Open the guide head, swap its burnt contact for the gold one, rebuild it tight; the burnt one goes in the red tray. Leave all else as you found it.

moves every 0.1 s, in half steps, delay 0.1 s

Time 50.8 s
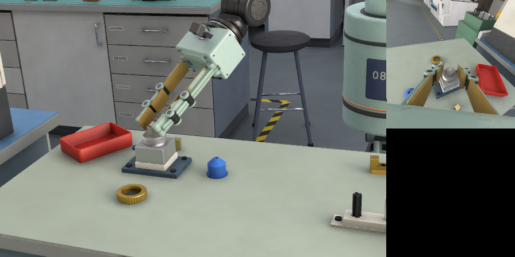C522 R474622572438557447435500576048e539456627

R500500500500500500476
hold
hold
hold
hold
hold
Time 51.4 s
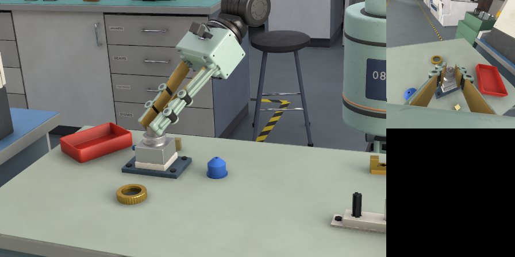C522 R474622572438557447435500576028e539456627

R500500500500500500492
hold
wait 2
R500500500500500500504
hold
hold
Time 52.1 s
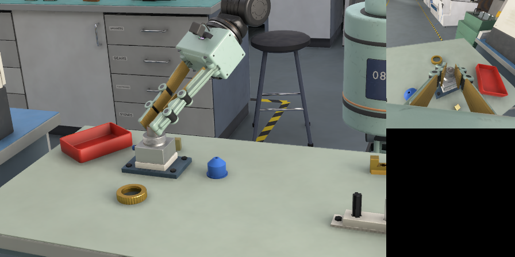C522 R474622572438557447435500576028e539456627

R500490500
R500478500
R502466500
R506460501
R520462509
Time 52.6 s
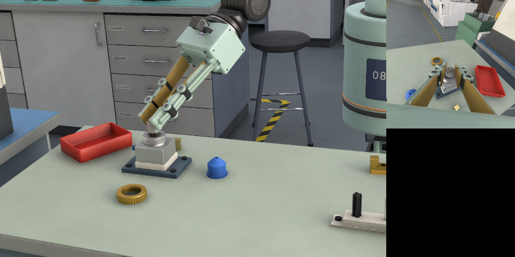C522 R475618572438557447435500576028e541452628

R539470517
R565484530500498502500
R582498536500496502500
R588518537500494500500
R580540533
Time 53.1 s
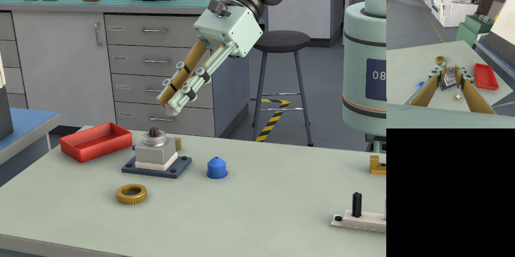C522 R487611578438557446434499575028e548445630

R556566524
R532586514500498500500
R513598505
R506590501498498500500
R502568500
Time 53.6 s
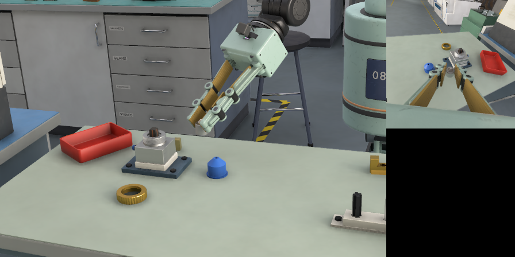C522 R500631584439557445432499574028e535469616

R500546500
R502526500
R500512500
R500504500
hold
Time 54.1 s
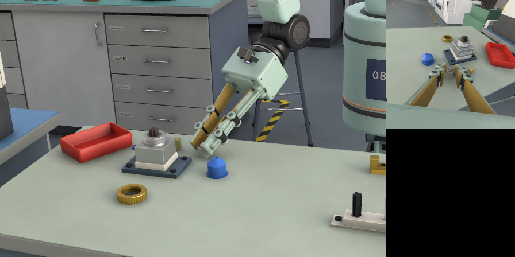C522 R500640584440557444432500573028e531477613

hold
R500502500500500500516
hold
hold
hold
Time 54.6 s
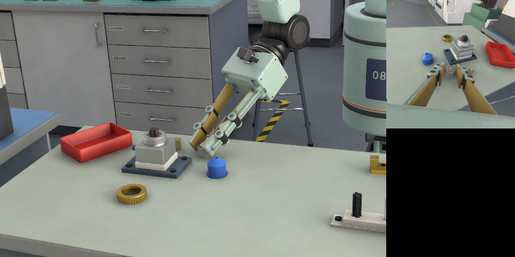C522 R500640584440557444432500573041e531477613

R500494500
R500482500497496495500
R500462500496492491500
R500436502493486486500
R499418498493478486500
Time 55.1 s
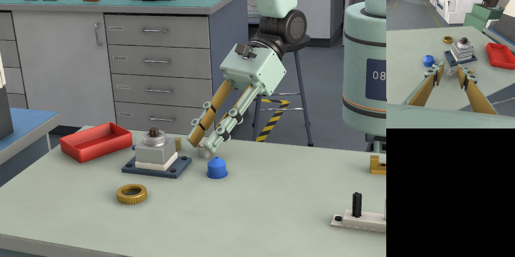C522 R500635583444558441430504571044e532467622

R488406499495472486500
R468416495500466490500
R445434491506464493500
R423462488511464498489
R411484487515466506500
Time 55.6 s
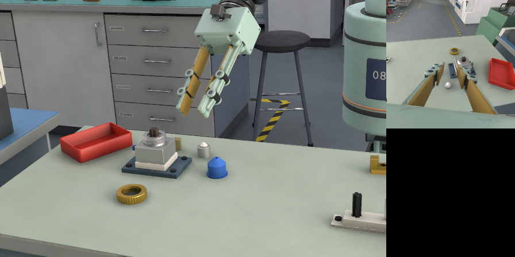C522 R494616582463561431417510554044e535447646

R415502484514472510500
R432518474512482509500
R454528469509490506500
R473530467
R488526474
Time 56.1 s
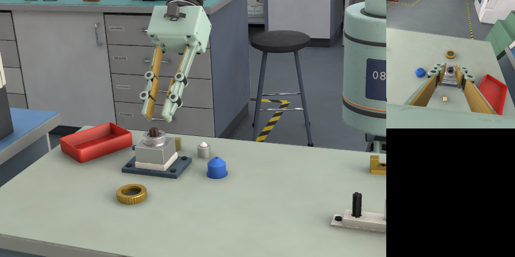C522 R476618576475568431406501535033e530448652

R496516483
R499506494
hold
R500502500
hold
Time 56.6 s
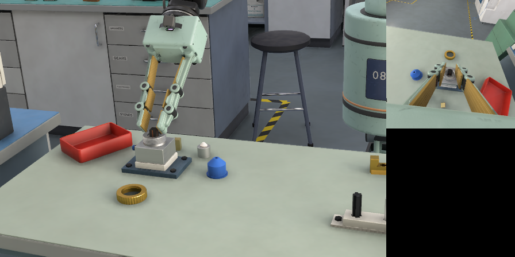C522 R474621572474568431406500535033e528452648

R500500500500500500476
hold
R500500500
hold
hold
hold
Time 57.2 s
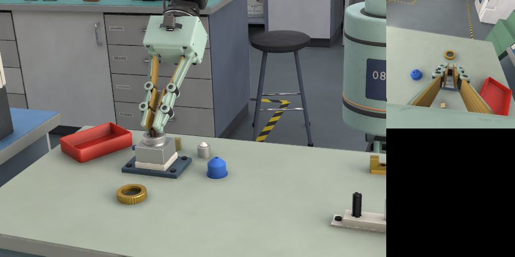C522 R474621572474568431406500535014e528452648

hold
R500500500500500500495
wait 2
R500490500
R500478500
R497466503500502500500
R490462506500504500500
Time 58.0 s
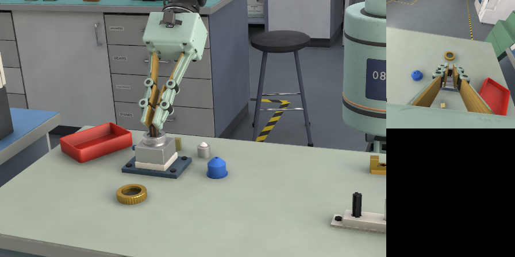C522 R474619572474568431406500535013e530450649

R473470518500512500500
R453482534498520501500
R435492550496528501500
R422498562495536503500
R414500566497540503500
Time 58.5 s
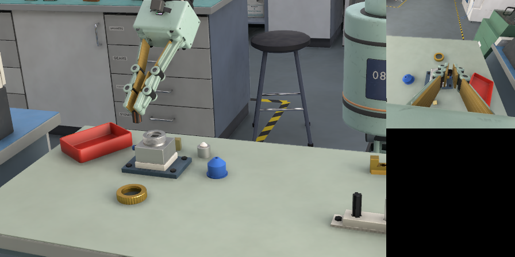C522 R463613581464567435413501550013e531446653

R412502566499540506500
R417506565501540504500
R422516562501540504500
R437536551503540503500
R455558535504536501500
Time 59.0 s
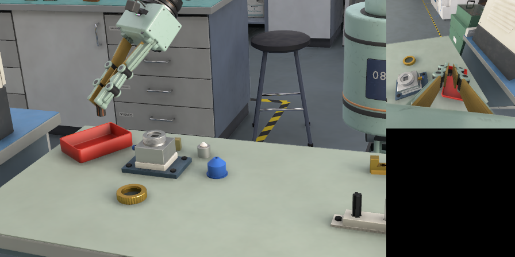C522 R441615598443565449434502575013e527449657

R477576517507530497500
R492584506507524496500
R502570499505516497500
R503550497
R504528501
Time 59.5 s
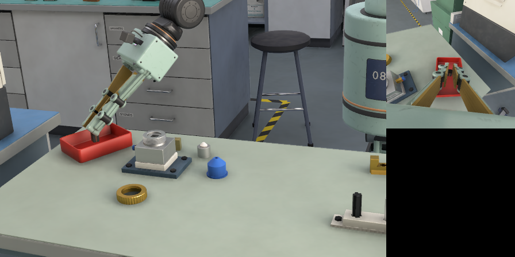C522 R437634601436568464451500587013e520462647

R502516499
hold
R500502500
hold
hold
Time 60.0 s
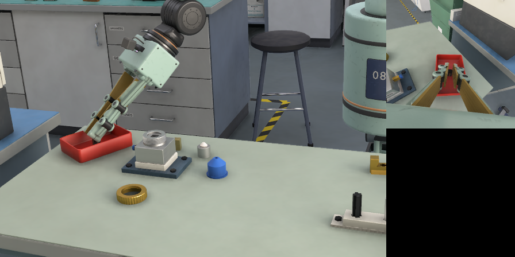C522 R437636601436568464451500587013e518465645

R500502500500502500516
hold
hold
hold
hold
